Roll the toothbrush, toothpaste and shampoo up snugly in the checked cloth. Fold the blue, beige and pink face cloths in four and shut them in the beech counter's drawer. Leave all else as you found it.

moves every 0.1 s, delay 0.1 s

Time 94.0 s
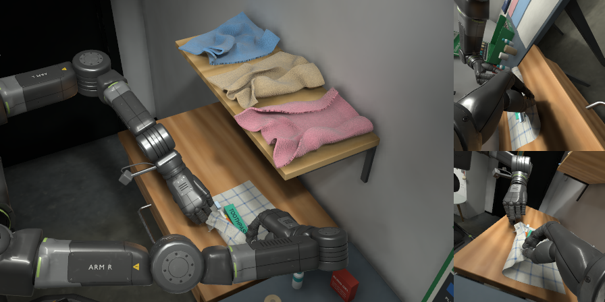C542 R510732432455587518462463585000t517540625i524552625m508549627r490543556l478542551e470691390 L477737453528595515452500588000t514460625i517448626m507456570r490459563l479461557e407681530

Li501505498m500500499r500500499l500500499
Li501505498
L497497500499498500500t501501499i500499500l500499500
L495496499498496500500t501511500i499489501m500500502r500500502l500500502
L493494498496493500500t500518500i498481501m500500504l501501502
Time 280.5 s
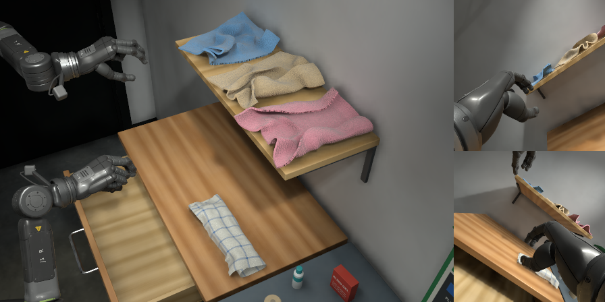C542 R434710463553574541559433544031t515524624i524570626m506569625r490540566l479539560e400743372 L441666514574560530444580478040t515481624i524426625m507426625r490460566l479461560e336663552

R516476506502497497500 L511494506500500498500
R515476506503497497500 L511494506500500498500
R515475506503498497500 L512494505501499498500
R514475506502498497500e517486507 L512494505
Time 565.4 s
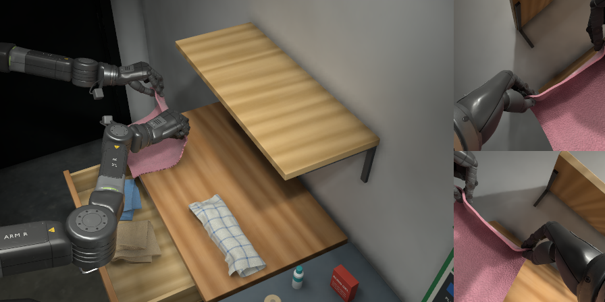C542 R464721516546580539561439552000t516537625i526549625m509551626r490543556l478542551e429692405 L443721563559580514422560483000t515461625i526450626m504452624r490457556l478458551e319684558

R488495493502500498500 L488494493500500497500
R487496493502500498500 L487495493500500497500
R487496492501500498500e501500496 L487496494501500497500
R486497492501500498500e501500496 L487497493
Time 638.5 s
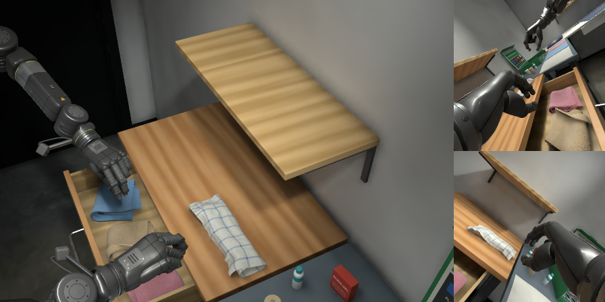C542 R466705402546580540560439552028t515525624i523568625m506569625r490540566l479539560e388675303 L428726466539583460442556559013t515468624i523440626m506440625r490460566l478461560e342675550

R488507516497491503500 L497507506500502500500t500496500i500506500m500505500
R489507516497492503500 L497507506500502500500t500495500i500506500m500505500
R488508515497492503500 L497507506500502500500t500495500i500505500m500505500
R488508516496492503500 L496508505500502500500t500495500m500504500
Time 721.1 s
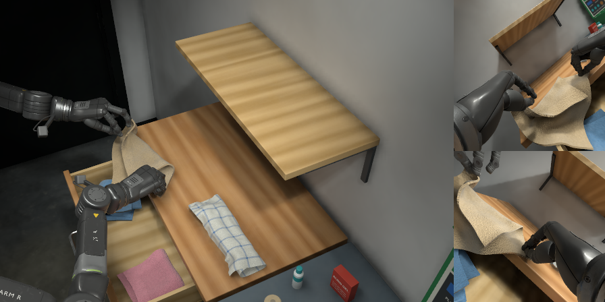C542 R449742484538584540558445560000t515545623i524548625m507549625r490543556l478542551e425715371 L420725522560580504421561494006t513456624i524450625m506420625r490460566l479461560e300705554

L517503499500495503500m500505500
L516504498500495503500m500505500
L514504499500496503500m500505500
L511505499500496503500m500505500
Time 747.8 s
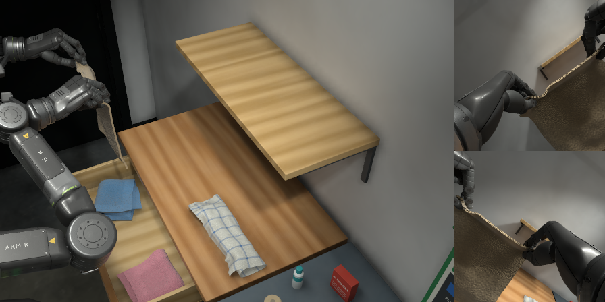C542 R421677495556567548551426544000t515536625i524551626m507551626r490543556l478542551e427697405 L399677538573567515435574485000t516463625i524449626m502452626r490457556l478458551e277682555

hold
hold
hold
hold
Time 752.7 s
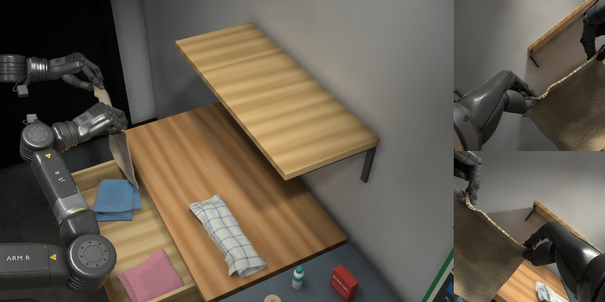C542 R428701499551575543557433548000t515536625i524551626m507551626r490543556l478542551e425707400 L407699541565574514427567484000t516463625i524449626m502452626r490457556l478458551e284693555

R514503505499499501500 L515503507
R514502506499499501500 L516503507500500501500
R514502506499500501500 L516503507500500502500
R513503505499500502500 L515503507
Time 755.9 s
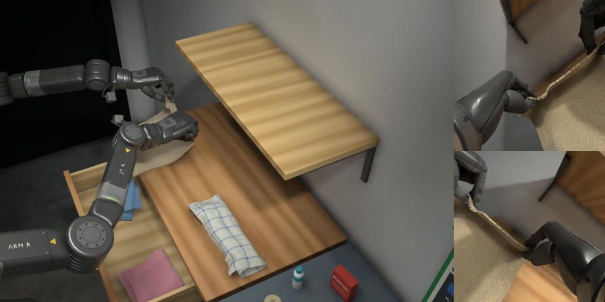C542 R470727520543583536563444554000t515536625i524550626m507551626r490543556l478542551e422706410 L452727563555583512419556483000t516463625i524449626m502452626r490457556l478458551e328708549

hold
R500498498
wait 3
R499498498 L499497499
R497496498 L498496498
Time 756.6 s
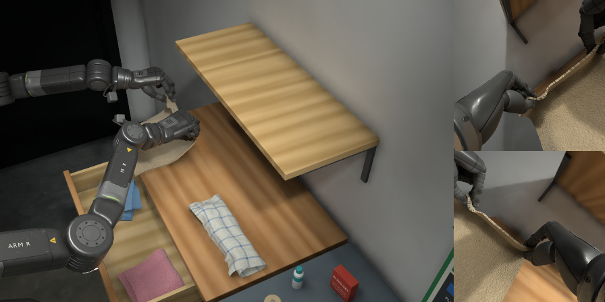C542 R471726520543583536563444554000t515536625i524551626m507551626r490543556l478542551e422705411 L452727563555583512419556483000t516463625i524449626m502452626r490457556l478458551e328708549

R496494497 L496493497
R494492496501500500500 L494492497
R492490495 L492490496500499499500
R491490494501500499500 L491490494501499498500
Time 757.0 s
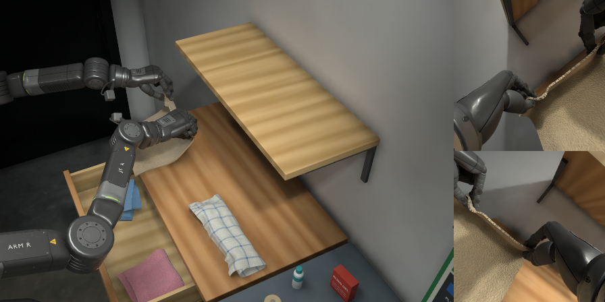C542 R469724519543582537563443553000t515536625i524550626m507551626r490543556l478542551e423705410 L451724563555583512419556482000t516463625i524449626m502452626r490457556l478458551e327708550

R490491493501500498500 L490491494501500498500
R489493494502499498500 L489491494e489498504
R489494494 L488493494500500498500e488498504
R489494493501500499500 L488494493501500497500
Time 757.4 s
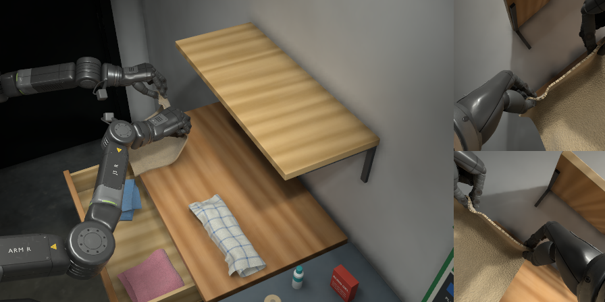C542 R465721517545581539561441552000t515536625i524550626m507551626r490543556l478542551e423706407 L446721561557581513421559482000t516463625i524449626m502452626r490457556l478458551e322708551

R488494493502500498500 L487495493501500497500
R487495492502500498500 L486495493
R487496492502500498500 L486496493501500498500
R487497493502500498500e500503494 L487496493501500497500
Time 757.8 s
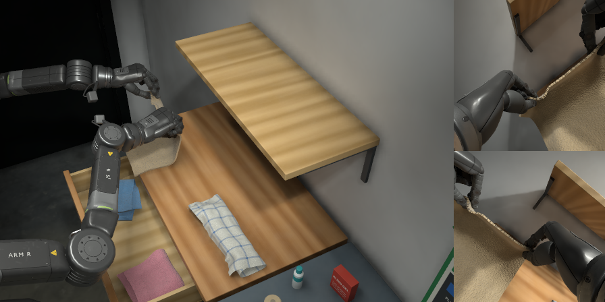C542 R460719515547578541560438551000t515536625i524551626m507551626r490543556l478542551e423709404 L441719558560579514423562483000t516463625i524449626m502452626r490457556l478458551e316709552

R487499493502500498500 L487499493501500497500
R487499493502500497500 L486499493500500497500
R487501493502500497500 L486501493500500497500
R487501493502500498500 L486501493501500497500
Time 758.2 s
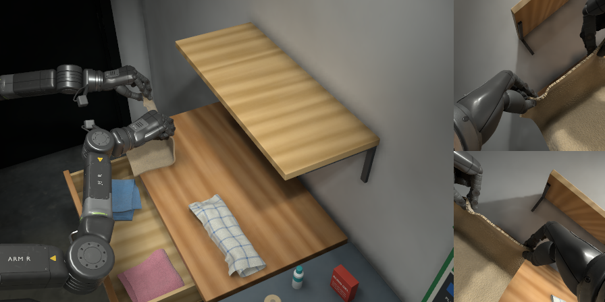C542 R454719512550575543557434549000t515536625i524551626m507551626r490543556l478542551e423711401 L435719555564576514426565483000t516463625i524449626m502452626r490457556l478458551e310711551

R488502493502500498500 L487502493501500497500
R488503493502500497500 L487503493501500497500
R487504493502500497500 L487503493501500497500
R487503493502500498500e498506495 L487503493501500496500
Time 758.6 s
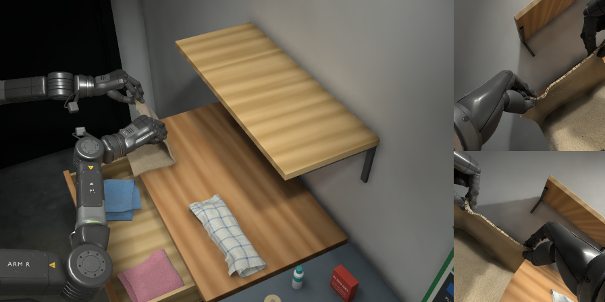C542 R449720510553572545555431547000t515536625i524551626m507551626r490543556l478542551e422715399 L430720553567573515429569484000t516463625i524449626m502452626r490457556l478458551e304715550

R488504493502500498500e498506495 L488504494501500496500
R489504494502500497500e497508495 L488505494501500497500
R489507494502500497500e496510495 L489506494501500497500
R489507493503500498500e495510495 L489507494501500497500
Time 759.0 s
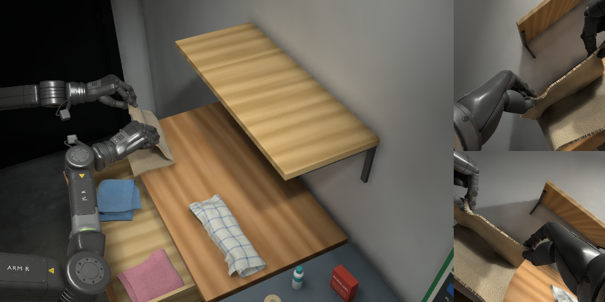C542 R444723508555569547552428545000t515536625i524551626m507551626r490543556l478542551e421718397 L425722551571569516433573485000t516463625i524449626m502452626r490457556l478458551e298719547

R490508493503500498500e495509495 L489508494501500497500
R490508494502500498500 L489507494501500497500
R490509495502500497500 L490509495501500497500
R491509496 L492509496501500497500
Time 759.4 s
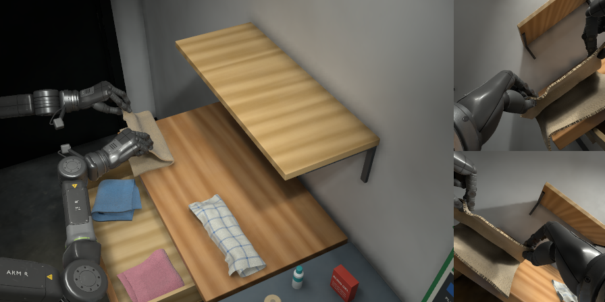C542 R440726506557565549550424542000t515536625i524551626m507551626r490543556l478542551e418722395 L420726549574565517436576486000t516463625i524449626m502452626r490457556l478458551e292724543

R493510496501500498500 L492510496500500498500
R493510496 L493510496500500498500
R494509496501500499500 L494509497
R496507497502500499500 L495508498501500499500
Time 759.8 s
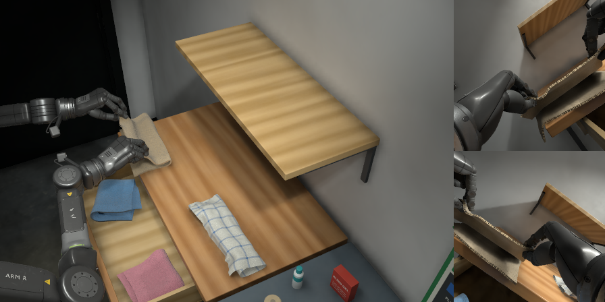C542 R437731505559563550548422541000t515536625i524551626m507551626r490543556l478542551e416726393 L417731547576563517439578486000t516463625i524449626m502452626r490457556l478458551e289729538

R498506498 L497505498
R499503498 L498503498
R499501498
L499499499500500499500
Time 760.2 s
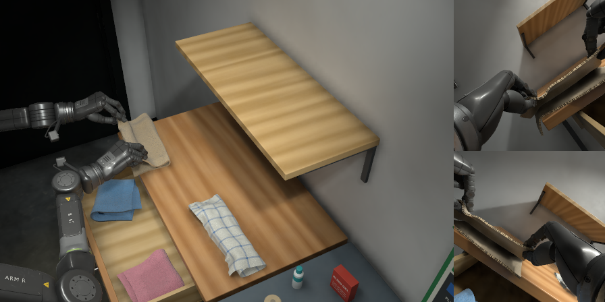C542 R436733504559562551548422540000t515536625i524551626m507551626r490543556l478542551e415728392 L416734547576562517439578487000t516463625i524449626m502452626r490457556l478458551e287732535

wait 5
R500498498
hold
hold
hold
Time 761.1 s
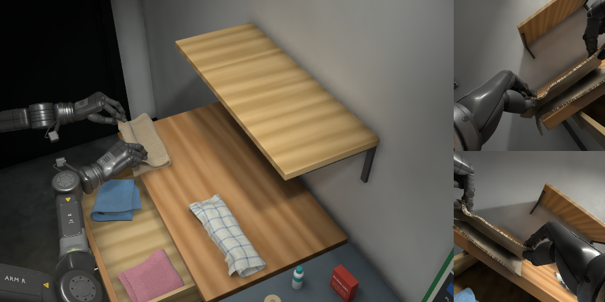C542 R436733504559562551548422540000t515536625i524551626m507551626r490543556l478542551e415728392 L416733547577562517440579487000t516463625i524449626m502452626r490457556l478458551e287732535

R500497499 L501497499
R501496499 L502495500500500501500
R502494500499500500500 L503493501
R504492501499501501500 L505492501500501502500
R506490503499501501500 L507490502500502502500
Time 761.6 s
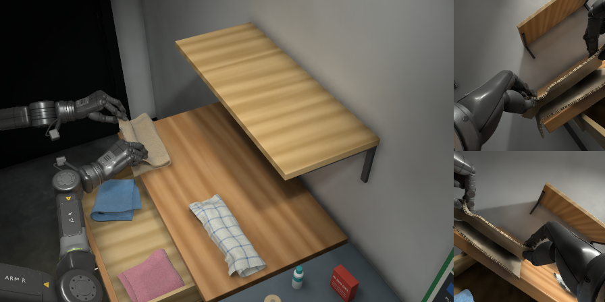C542 R436732504560562551548422540000t515536625i524551626m507551626r490543556l478542551e415728392 L417732547576562517439578486000t516463625i524449626m502452626r490457556l478458551e288731536

R507489504498501502500e506490508 L509488504500502503500
R507489504498502502500 L511487505499501503500
R508488504498502502500 L512487505499501504500
R510489504497502503500 L513488505499502504500
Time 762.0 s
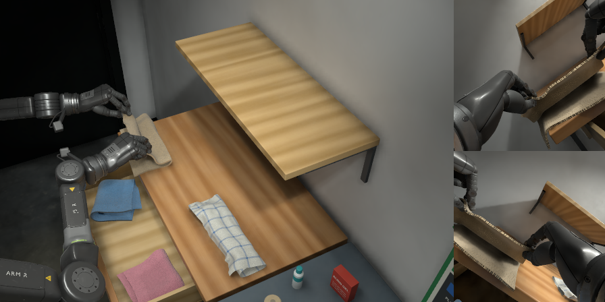C542 R439728506559565548551424541000t515536625i524551626m507551626r490543556l478542551e417724396 L421728549574565515436576487000t516463625i524449626m502452626r490457556l478458551e292724543

R511488505497501504500 L514488506500502504500
R512489506497501504500 L516488507500502505500
R513489506497502504500 L517488508499502505500
R513492506497502504500 L516490508499501505500
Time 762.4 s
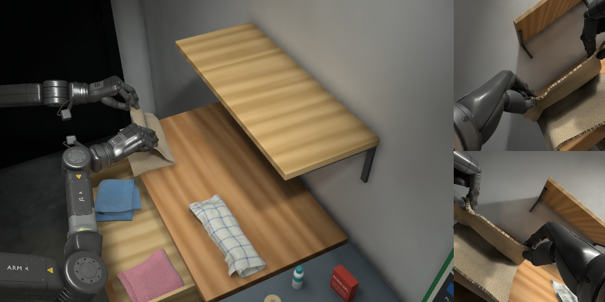C542 R444724509557570543555429543000t515536625i524551626m507551626r490543556l478542551e418720399 L427724552570570512431571489000t516463625i524449626m502452626r490457556l478458551e299715550

R512493506498501503500e504488509 L515493507500501504500
R511496505498501502500 L515495506500502503500
R511498504498501502500 L514497506500502503500
R510499504499502502500 L513498506500501502500
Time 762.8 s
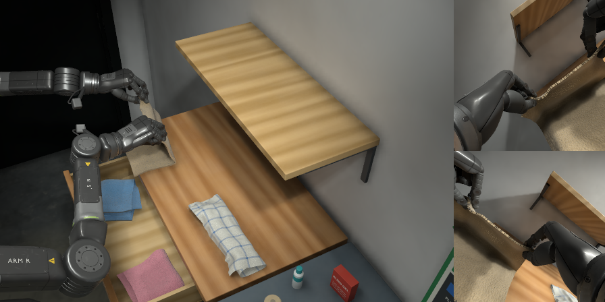C542 R450722512554574539560433544000t515536625i524550626m507551626r490543556l478542551e420716403 L434721556566575510426566489000t516463625i524449626m502452626r490457556l478458551e307707553

R510498505499502502500 L513499506500501502500
R509498504 L512500505500501502500
R509498503499501501500 L510499504500501502500
R506500502 L507500502500501501500
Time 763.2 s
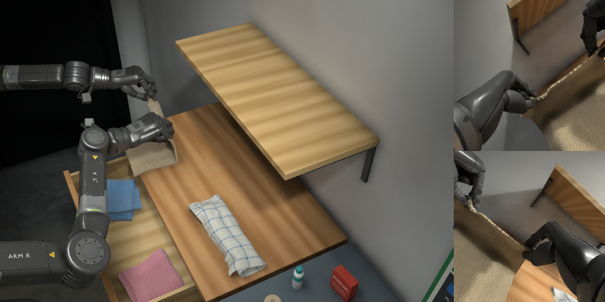C542 R454722514553577537562436544000t515536625i524550626m507551626r490543556l478542551e420714407 L440722559563577508424564490000t516463625i524449626m502452626r490457556l478458551e313703554

R503499501500501501500 L504499502
R499500499 L500500500
R497499497501500499500 L497499497500500499500
R494500495502500497500 L493500495501500498500
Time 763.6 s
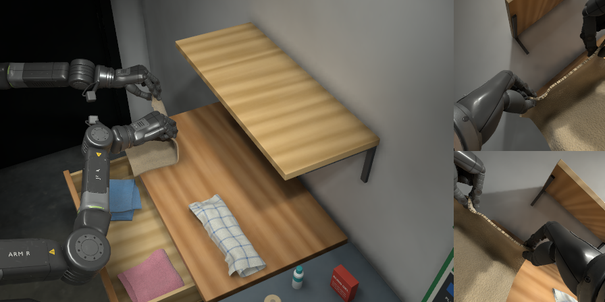C542 R456723515552578536564437544000t515536625i524550626m507551626r490543556l478542551e419713408 L442722560563578507423563491000t516463625i524449626m502452625r490457556l478458551e315701555

R491500494502500497500 L490500494501500497500
R489500493502500497500 L488499494501500496500
R488500493503500497500e500505494 L487499493500500495500
R489502493503500497500 L488500493500500496500
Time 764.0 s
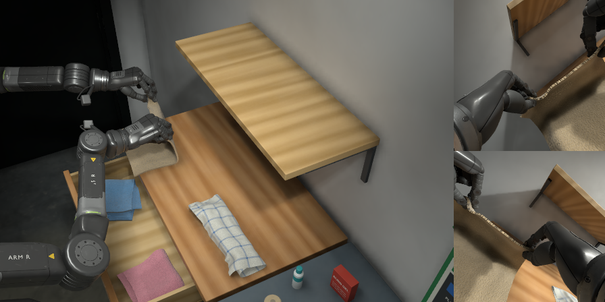C542 R453723513555574538561433542000t515536625i524550626m507551626r490543556l478542551e419716406 L439722558566575508426566492000t516463625i524449626m502452626r490457556l478458551e311705554

R490501493502500496500 L489501493501500496500
R490502493502500496500 L489502493501500496500
R489505493502500497500 L489504493500500496500
R489507493502500497500 L489505494500500496500
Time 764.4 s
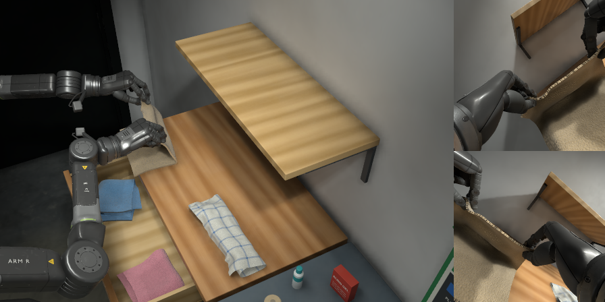C542 R448724511559570540558429540000t515536625i524550626m507551626r490543556l478542551e418719403 L434723555570571509430571492000t516463625i524449626m502452626r490457556l478458551e305711552

R490506494502500497500 L489507494501500496500
R490506494502500497500 L489507494501500496500
R490506494502500497500 L490507494501500497500
R491507494502500498500 L491507495500500497500
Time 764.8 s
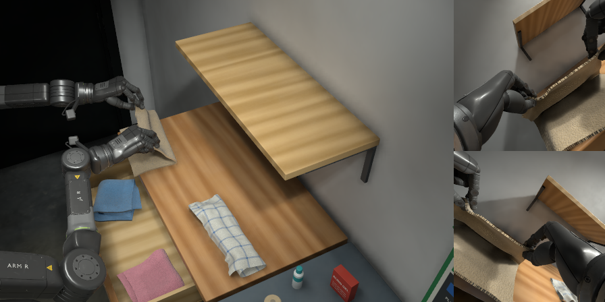C542 R444727509562566542554425538000t515536625i524551626m507551626r490543556l478542551e416723401 L429726553574566509434575492000t516463625i524449626m502452626r490457556l478458551e300718548

R492507494502500498500 L492507495
R492508495501500498500 L492508495501500498500
R493507495501500498500 L493508496501500498500
R494506496e499502498 L494508496500500498500
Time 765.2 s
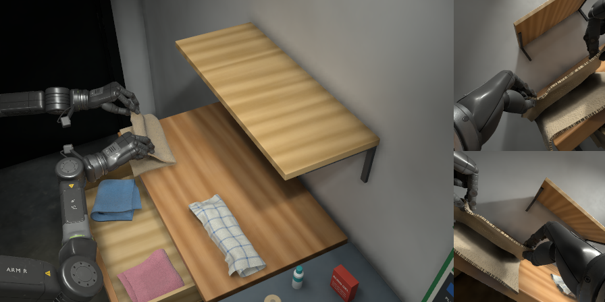C542 R440731507564563544552423536000t515536625i524551626m507551626r490543556l478542551e414726399 L426730552577564509437577493000t516463625i524449626m502452626r490457556l478458551e296723544

R495505497501500499500 L495505497
R497503497 L496504498501500499500
R498502498 L498502498
R499500498
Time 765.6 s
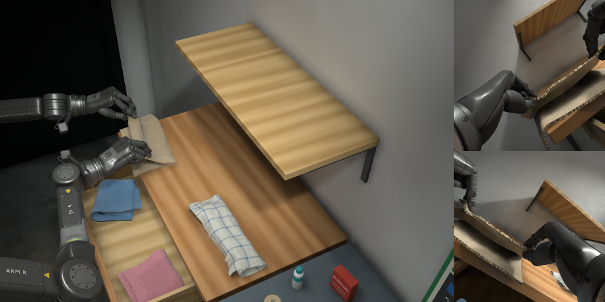C542 R439733506565562544551421535000t515536625i524551626m507551626r490543556l478542551e413727398 L424733551578562509438579493000t516463625i524449626m502452626r490457556l478458551e294726542

R499499499
hold
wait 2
R499500498 L499499499
R499501498 L498501499500500499500
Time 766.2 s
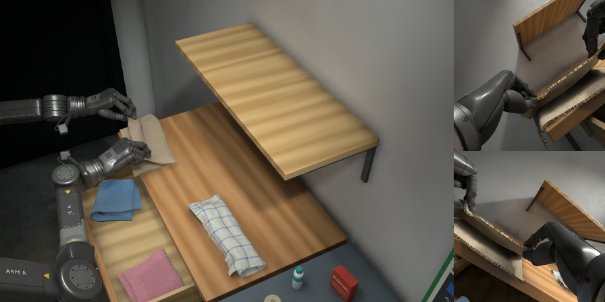C542 R438734506565562544551421535000t515536625i524551626m507551626r490543556l478542551e413728398 L424733550578562510439579493000t516463625i524449626m502452626r490457556l478458551e294727541

R498502498501500499500 L496502498
R497503497 L495504497500500499500
R496505497501500499500 L495505497500501498500
R496507496501500498500 L494507497
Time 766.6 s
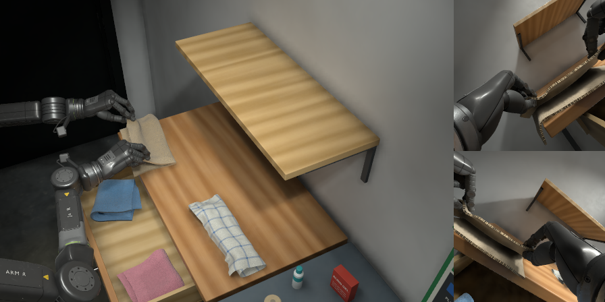C542 R437735505566561545550420534000t515536625i524551626m507551626r490543556l478542551e413729398 L422735550579561509440580493000t516463625i524449626m502452626r490457556l478458551e292728540

R496506497 L495506497500500499500
R497505497501499499500 L496504497500500498500
R498503498 L497503497
R498502498 L498502498
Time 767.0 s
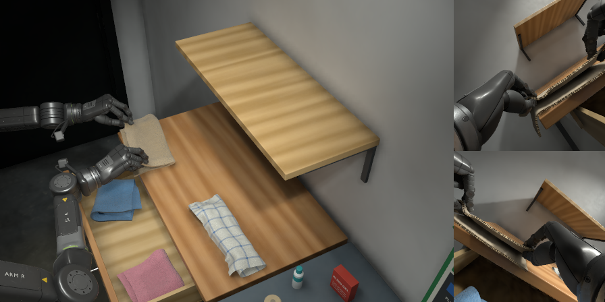C542 R436738505566559546548419534000t515536625i524551626m507551626r490543556l478542551e411730397 L421738549581559508442581493000t516463625i524449626m502452626r490457556l478458551e291731537

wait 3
L499498499
hold
Rt501519493i497490496m498493495r500500501 Lt501482493i497509496m503508495r500500501
R500498498t501508497i499500499m499501498r500500503l501499503 L500498499t500493496i500498500m504498498r500501502l500500502
Rt500497499i500511500m499511499r500498508l501498507 Lt499505499i500490500m503488500r500502505l501503505
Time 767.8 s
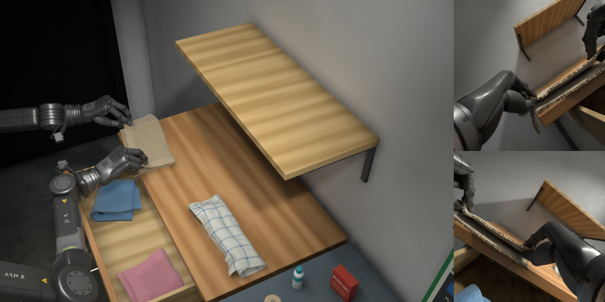C542 R436738505566559546548419534000t515536625i524551626m507551626r490543556l478542551e411731396 L420738549581559508442581493000t516463625i524449626m503452626r490457556l478458551e290731537

Rt500493500i501514500m500513500r500499506l500498505 Lt498510500i499491499m502484500r500502509l501503507
Rt500491500i500515499m500513500r500499503 Lt497512500i499487499m501484500
Ri499509499m500506500r500500502l500500502 Lt499507500i499492499m501491500l500500504
Rt500498500i499503500r500500502 Lt500502500i500496500m500498500
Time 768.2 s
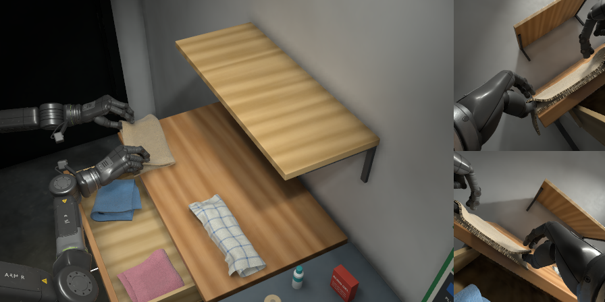C542 R436738504566559546548419534018t515531624i525563626m506564625r490541563l478539557e411731396 L420738549581559509442581493018t515470624i524438625m506437625r490460564l479461558e290731537

Rm500499500
Ri500499500r500500502l501500501 L499498499
R499497499 L499497499
Rr500499501 L500496499
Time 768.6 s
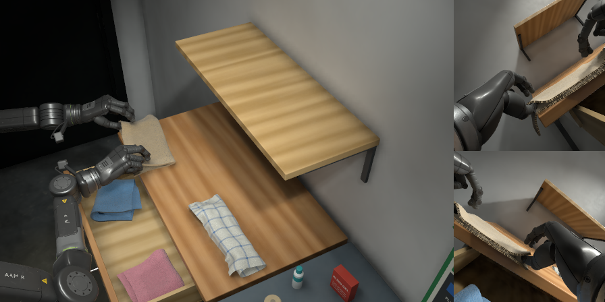C542 R436738504566559546548419534022t515528624i524566625m506565625r490541565l479539559e411731396 L420738549581559509442581493023t515472624i524434625m506434625r490460566l478461559e290731537

R500496499l500500501 L500496499
R500497499
R499497499 L499497499
hold
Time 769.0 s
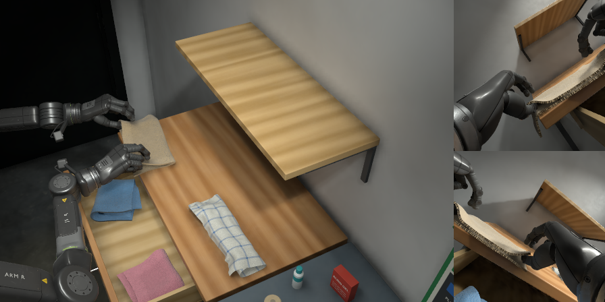C542 R436737504566559546548419534022t515528625i524565625m506565625r490540566l479539560e411731396 L420737549581559508442581493023t515472624i524434625m506435625r490460566l478461559e290731537

R498498498 L498497498
R497498497 L496498498
R494498495 L493498497
R491498494e500500499 L491498496
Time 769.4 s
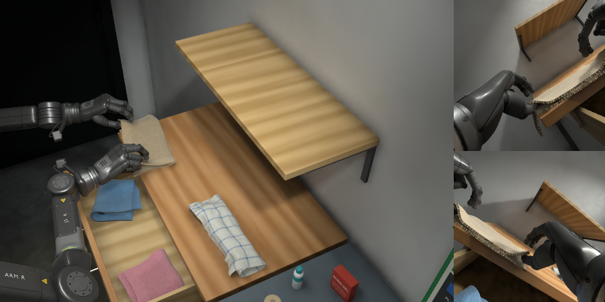C542 R435737504566559546548419534022t515528625i524565625m506565625r490540566l479539560e411731396 L419737549581559509442581493023t515472624i524434625m506435625r490460566l478461559e289731537

R490498493 L489498496
R490498493 L488497497
R489499493 L487498496
R489498492 L487498496
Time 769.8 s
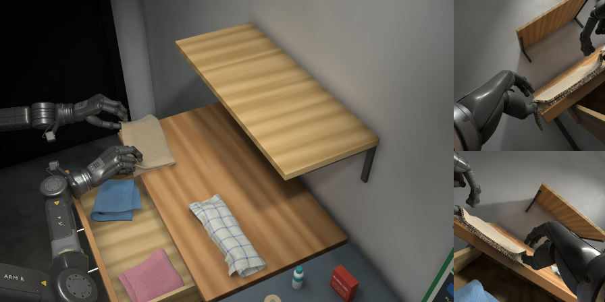C542 R431737501566559546548419534022t515528625i524565625m506565625r490540566l479539560e411731395 L414736548581559509442581493023t515472624i524434625m506435625r490460566l478461559e285730536

R487498492 L486498496
R488498493 L487498496
R491499494 L491498497
R495498496 L495499498
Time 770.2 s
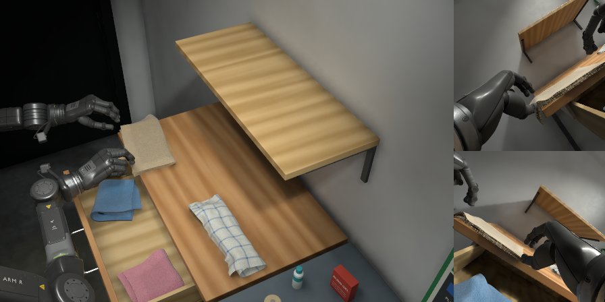C542 R426736499566559546548419534022t515528625i524565625m506565625r490540566l479539560e410733393 L409736546581559508442581493023t515472624i524434625m506435625r490460566l478461559e279730535

L498498499
R500499499
hold
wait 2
R500498497 L498499499500501500500t500505500i500495500m500495500
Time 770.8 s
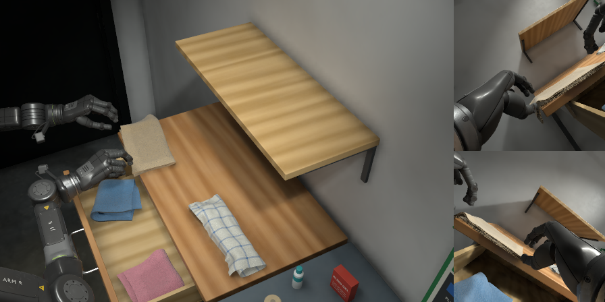C542 R425736498566559546548419534022t515528625i524565625m506565625r490540566l479539560e409734393 L408736546581559508442581493023t515472624i524434625m506435625r490460566l478461559e278729534

R500498495e503497497 L497499501500502500500t500511500i500489500m500489500
R500498491500499501500e505497493 L496499503500504500500t500516500i500485500m500484500
R500497488499498501500 L495499504500506500500t500518500i500483500m500482500
R500496484499498501500 L494499506500507501500t500518500i500482500m500482500
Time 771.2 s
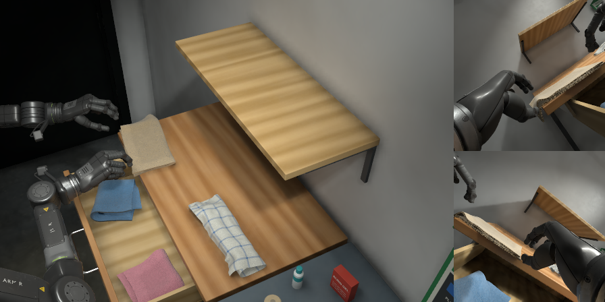C542 R425736496566559547548420534022t515528625i524565625m506565625r490540566l479539560e410733391 L407736547581559505442581496048t515484625i524422625m506422625r490460566l478461559e277726536

R500495482499498501500 L493500507500509501500t500518500i500482500m500482500
R501496481499497502500 L493500507500510500500t500513500
R501496481499497502500 L495500507500509500500
R502496480499497502500e507493480 L496501507501509501500e505481512
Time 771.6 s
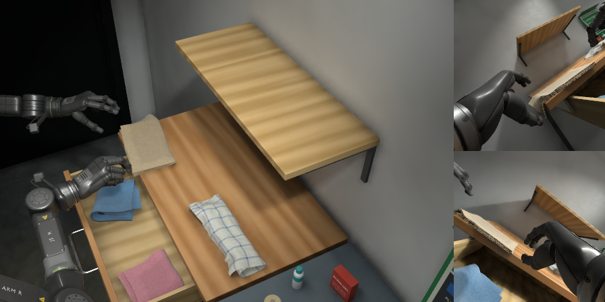C542 R425735489562562548549421538022t515528625i524565625m506565625r490540566l479539560e413732384 L404737550580559494441581504088t515505625i524402626m506402626r490460566l478461559e276715544

R502496481499497502500e508492480 L496501506501510501500
R503495481499497501500e507492480 L497502505500510501500
R503496481499497501500e505492479 L499503505500509501500
R503495482499497501500 L500504506500509501500
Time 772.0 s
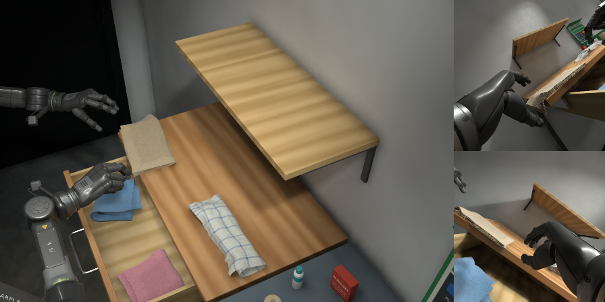C542 R426733481559564550549423541022t515528625i524565625m506565625r490540566l479539560e416729374 L403738553578560484441580512090t515506625i524401626m506401625r490460566l478461559e279708549

R503495482499497502500 L502504506501510501500
R504496481499497502500 L503506506501510501500
R505495481499497501500 L504506506500509501500
R505495482499497501500 L505507506500509501500
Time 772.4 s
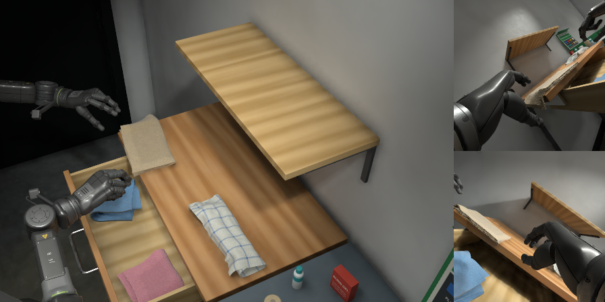C542 R428732473555566551549425545022t515528625i524565625m506565625r490540566l479539560e417726365 L404741555574561473442579521090t515506625i524401626m506401625r490460566l478461559e286707551

R504495482499497501500e504486478 L506506506501509501500
R505495482499497501500 L507506506501509501500
R505495482499497501500 L507506505500510501500
R505495482499497501500 L509506503500510501500
